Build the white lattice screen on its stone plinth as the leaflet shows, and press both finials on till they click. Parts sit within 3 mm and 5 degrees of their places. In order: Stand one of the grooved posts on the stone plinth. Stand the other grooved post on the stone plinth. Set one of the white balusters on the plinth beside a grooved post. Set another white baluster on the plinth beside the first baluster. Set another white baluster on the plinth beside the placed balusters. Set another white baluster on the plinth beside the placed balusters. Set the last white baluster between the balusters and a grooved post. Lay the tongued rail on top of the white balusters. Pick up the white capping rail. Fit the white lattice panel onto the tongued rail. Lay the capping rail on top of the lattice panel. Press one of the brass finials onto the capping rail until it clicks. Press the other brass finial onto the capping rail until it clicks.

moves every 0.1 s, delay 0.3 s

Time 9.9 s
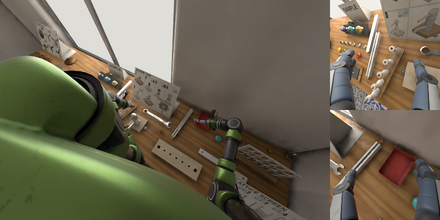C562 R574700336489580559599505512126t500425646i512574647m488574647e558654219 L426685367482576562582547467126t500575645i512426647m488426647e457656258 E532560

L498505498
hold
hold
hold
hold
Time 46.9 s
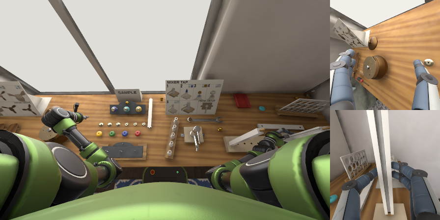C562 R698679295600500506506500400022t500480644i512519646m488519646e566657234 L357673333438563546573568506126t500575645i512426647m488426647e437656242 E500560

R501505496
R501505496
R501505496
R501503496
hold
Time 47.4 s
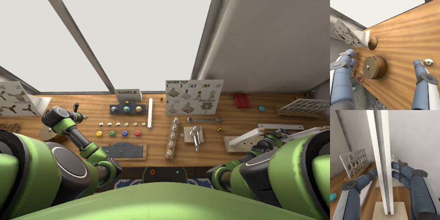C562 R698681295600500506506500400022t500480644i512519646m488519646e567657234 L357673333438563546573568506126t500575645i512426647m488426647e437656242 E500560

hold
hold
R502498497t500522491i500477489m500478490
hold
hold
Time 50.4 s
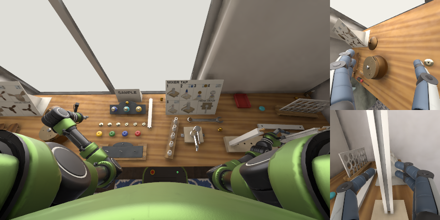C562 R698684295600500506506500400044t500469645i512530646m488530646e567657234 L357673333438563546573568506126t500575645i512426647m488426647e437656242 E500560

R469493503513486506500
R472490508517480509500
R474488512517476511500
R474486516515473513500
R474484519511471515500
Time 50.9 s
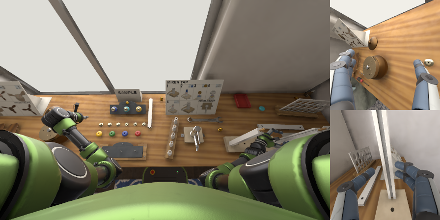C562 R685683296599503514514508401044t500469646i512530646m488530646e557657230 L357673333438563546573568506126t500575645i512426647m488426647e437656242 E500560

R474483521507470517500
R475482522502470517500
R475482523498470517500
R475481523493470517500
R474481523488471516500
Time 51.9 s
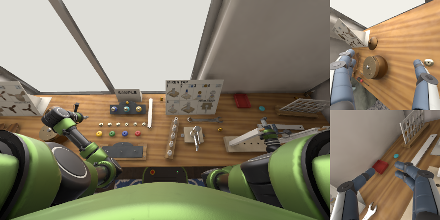C562 R659668317546541579569540439044t500469646i512530646m488530646e564657232 L357673333438563546573568506126t500575645i512426647m488426647e437656242 E500560

R450486515470484505500
R440488512470487502500
R431493508472490500500
R424498504475492498500
R421503499478493497500
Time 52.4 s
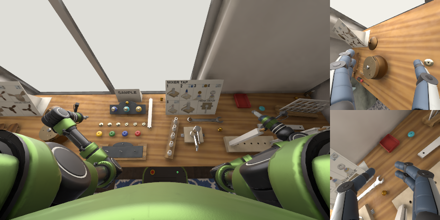C562 R642662325519572567580528447044t500469646i512530646m488530646e572656236 L357673333438563546573568506126t500575645i512426647m488426647e436656242 E500560

R420506495481493497500
R421509491483493497500
R422511488485493497500
R422513485486491497500
R422514483488489497500
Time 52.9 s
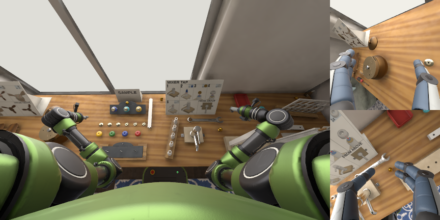C562 R611662327515591538587506451044t500469646i512530646m488530646e565657237 L357673333438563546573568506126t500575645i512426647m488426647e437656242 E500560

R423515480489487498500
R424516477489486498500
R425517473490485499500
R426518470491484500500
R428519466493484502500
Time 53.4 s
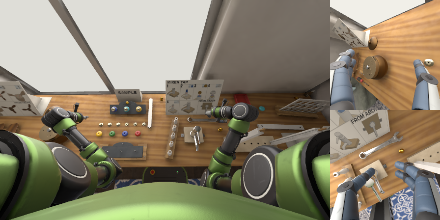C562 R577666321517596521593491463044t500469646i512530646m488530646e558657227 L357673333438563546573568506126t500575645i512426647m488426647e437656242 E500560

R430520461495485505500
R433522456497487509500
R436524451498490514500
R440526448498494519500
R444529446497500523500
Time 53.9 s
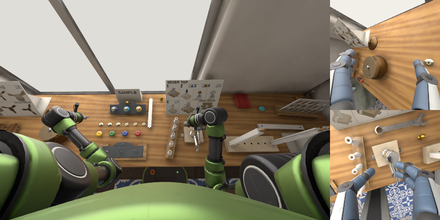C562 R545672309515598512598487486044t500469646i512530646m488530646e560656216 L357673333438563546573568506126t500575645i512426647m488426647e437656242 E500560

R451532447495505524500
R460535453494511524500
R470535464494512520500
R481532477496511514500
R490526487498507508500
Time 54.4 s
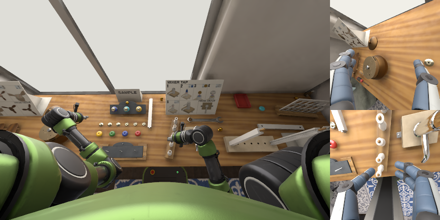C562 R520682289490599509599511492044t500469646i512530646m488530646e571650195 L357673333438563546573568506126t500575645i512426647m488426647e437656242 E500560

R495517493499504504500
hold
hold
L499501497
hold
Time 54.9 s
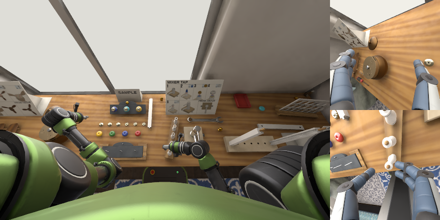C562 R512693280472596506594528479044t500469646i512530646m488530646e578643185 L357673333438563546573568506126t500575645i512426647m488426647e437656242 E500560

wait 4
R497503496
R496504496
hold
hold
hold
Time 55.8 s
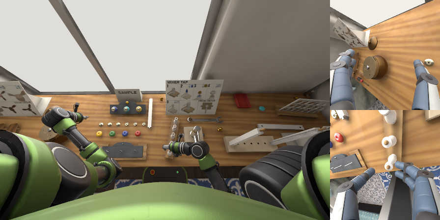C562 R512693280472596506593529478044t500469646i512530646m488530646e578643185 L357673333438563546573568506126t500575645i512426647m488426647e437656242 E500560

R498505495
R498508494501500501500
R498515494
R498521495
R498528496
R497533497
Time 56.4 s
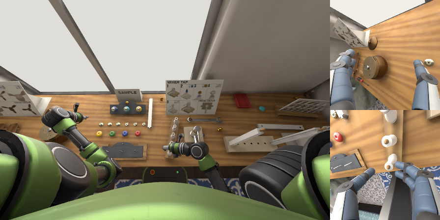C562 R512695279471595506593530479044t500469646i512530646m488530646e579643184 L357673333438563546573568506126t500575645i512426647m488426647e437656242 E500560

R498536497
R498536497
R498532497
R498528498
R498519498
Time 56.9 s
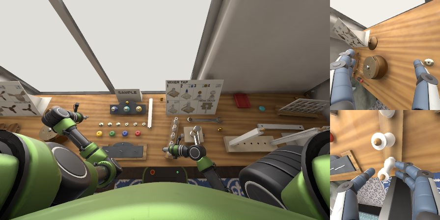C562 R512708278471595506593530479044t500469646i512530646m488530646e578644186 L357673333438563546573568506126t500575645i512426647m488426647e437656242 E500560

hold
hold
hold
hold
Rt500509500i500492500m500492500
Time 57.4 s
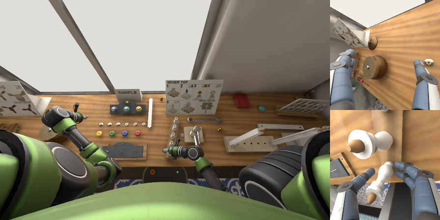C562 R512715279471595506593530479044t500469646i512530646m488530646e578645187 L357673333438563546573568506126t500575645i512426647m488426647e437656242 E500560

Rt500512500i500488500m500488500
Rt500513500i500489500m500488500
Rt500506500i500489500m500489500
Rt500501500i500499500m500495500
Rt500504498i500499499m500499499
Rt500509496i500498498m500498498
Rt500510496i500495498m500497498
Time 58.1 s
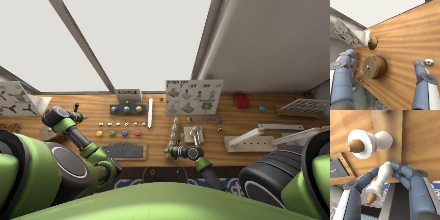C562 R512715279471595507593530479021t500480646i512519647m488518647e578645187 L357673333438563546573568506126t500575645i512426647m488426647e437656242 E500560

Rt500506498i500495499
Rm500495499
hold
Ri500494498m500495498
hold
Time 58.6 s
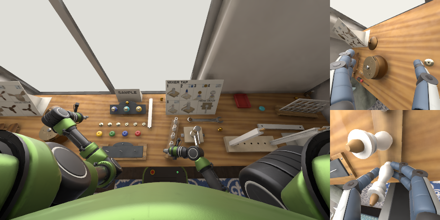C562 R512715279471595507593530479020t500482645i512520646m488519646e578645187 L357673333438563546573568506126t500575645i512426647m488426647e437656242 E500560

Rt500506498m500495498
R498500497
R498493497t500507498
R498483498499500499500
R500471501496498498500
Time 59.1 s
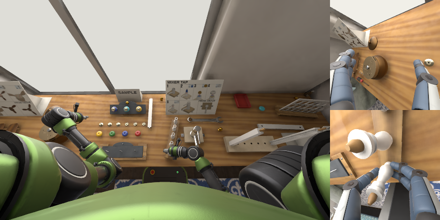C562 R512715279471595507593530479020t500481645i512519646m488519646e578645187 L357673333438563546573568506126t500575645i512426647m488426647e437656242 E500560

R504462506492496495500i500494498m500494498
R514455515486496490500
R524452523480498485500t500508498i500493498
R536451532478504483500
R544454537479511483500
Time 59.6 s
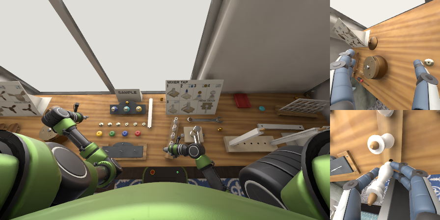C562 R512706280473596502594527479020t500482645i512519646m488519646e576645188 L357673333438563546573568506126t500575645i512426647m488426647e437656242 E500560

R552458539482518486500
R556462537485524489500
R560467533489529494500
R562471530493532497500
R565476526497533499500
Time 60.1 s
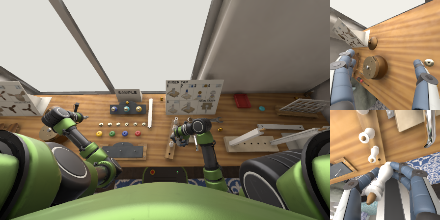C562 R527686292491597476595501468020t500482645i512519646m488519646e562655209 L357673333438563546573568506126t500575645i512426647m488426647e437656242 E500560

R567479524500533499500
R571483522503533499500
R574486521504533499500
R577489519506532500500
R579491516507531499500
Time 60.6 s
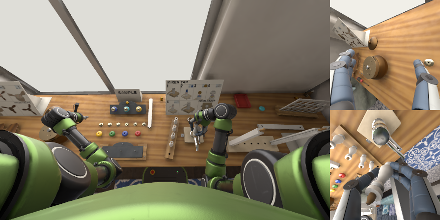C562 R552673305482594472571492430020t500482645i512519646m488519646e558657225 L357673333438563546573568506126t500575645i512426647m488426647e437656242 E500560

R580492514508530499500
R581494512509528498500
R581496509510526497500
R582498506510525496500
R582500503509524495500
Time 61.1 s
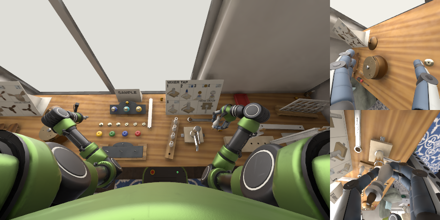C562 R586667315473596492527500404020t500482645i512519646m488519646e563657235 L357673333438563546573568506126t500575645i512426647m488426647e437656242 E500560

R582503500509523495500
R581508495508523494500
R579513490508523494500
R577519485506522494500
R575524481505522495500
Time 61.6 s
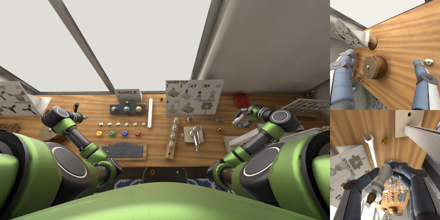C562 R616666318478597512495511401020t500482645i512519646m488519646e570656239 L357673333438563546573568506126t500575645i512426647m488426647e437656242 E500560

R573529477504521494500
R570533474503521494500
R568536472501520493500
R566538470500519492500
R563542470498518491500
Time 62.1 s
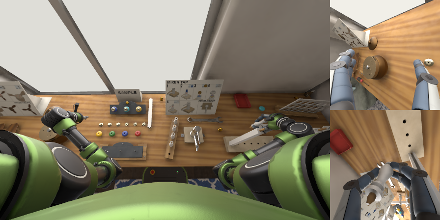C562 R648673313491596525465521409020t500482645i512519646m488519646e576655239 L357673333438563546573568506126t500575645i512426647m488426647e437656242 E500560

R558545471497516491500
R550547474496514491500
R539547478495511492500
R526542485496508494500
R514534491
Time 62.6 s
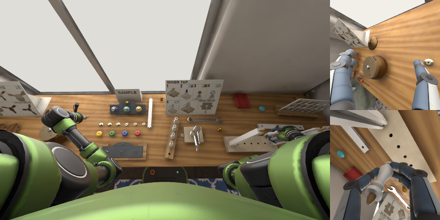C562 R676689301508596525444525421020t500482645i512519646m488519646e581654238 L357673333438563546573568506126t500575645i512426647m488426647e437656242 E500560

R506522495
hold
R501505497
hold
R500502497
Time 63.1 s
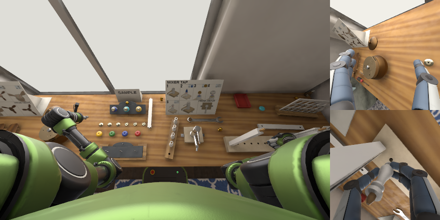C562 R687704295517597520438526426020t500482645i512519646m488519646e584654238 L357673333438563546573568506126t500575645i512426647m488426647e436656242 E500560

hold
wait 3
R502501497
hold
hold
hold
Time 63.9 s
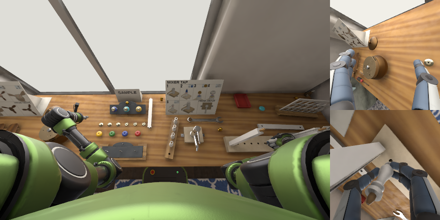C562 R687705295518596519438526426020t500482645i512519646m488519646e584654238 L357673333438563546573568506126t500575645i512426647m488426647e436656242 E500560

hold
R500501498501500499500
R501501497502500498500
R501501497502501497500
R501501496502501497500
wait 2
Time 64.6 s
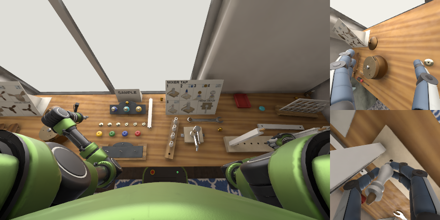C562 R687705295519596520438528426020t500482645i512519646m488519646e583654238 L357673333438563546573568506126t500575645i512426647m488426647e436656242 E500560

hold
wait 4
R500502498501500501500
R499503498
R499505498
R499507497
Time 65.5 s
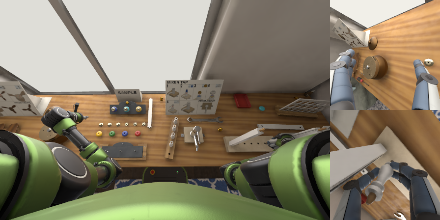C562 R688705295522595522439531427020t500482645i512519646m488519646e582654237 L357673333438563546573568506126t500575645i512426647m488426647e436656242 E500560

R500508497
R500508497
R501507497
R500506498
R500505498
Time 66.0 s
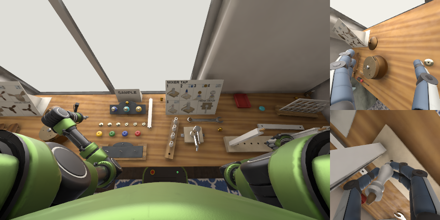C562 R687707295521595523439531427020t500482645i512519646m488519646e582654237 L357673333438563546573568506126t500575645i512426647m488426647e437656242 E500560

R500506498
R500507497
R501508497
R501508497
R500509497
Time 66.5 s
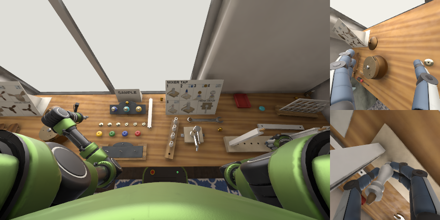C562 R687709295521595523439531427020t500482645i512519646m488519646e582654237 L357673333438563546573568506126t500575645i512426647m488426647e436656242 E500560

R500509497
R500509497
R500508497
R500506498
hold
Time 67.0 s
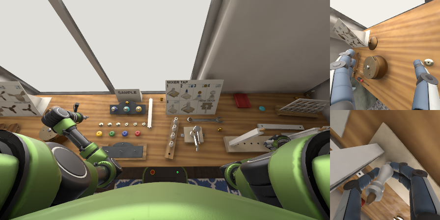C562 R687712295521595523439531427020t500482645i512519646m488519646e582654237 L357673333438563546573568506126t500575645i512426647m488426647e436656242 E500560

hold
R501502497
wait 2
Rt500504498i500495498m500497499
Rt500501500i500499500m500499500
Rt500499500i500501500m500501500
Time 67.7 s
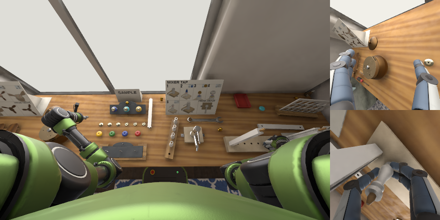C562 R687714295521595523439531427020t500481645i512519646m488519646e583654237 L357673333438563546573568506126t500575645i512426647m488426647e437656242 E500560

Rt500498500i500503500m500503500
Rt500497500i500504500m500504500
Rt500493500i500507500m500507500
Rt500491500i500507500m500508500
R500501498m500506500
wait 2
